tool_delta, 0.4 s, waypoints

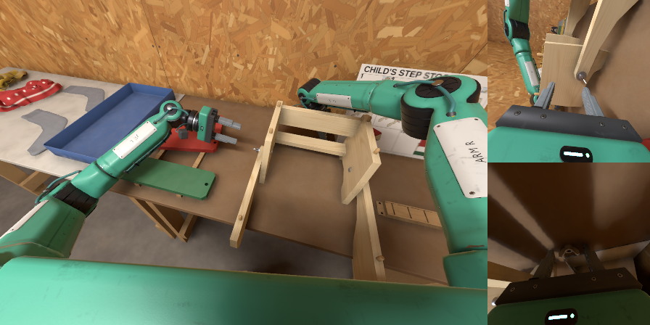R 351 520 576, 50 84 -22, 40 1 91, 58. L -29 401 451, 96 25 -16, -25 97 -2, 55. Base. Camera 538, 0 78 63, 100 0 0

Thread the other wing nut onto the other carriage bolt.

R500500500500501500461 L500500500 B500500500
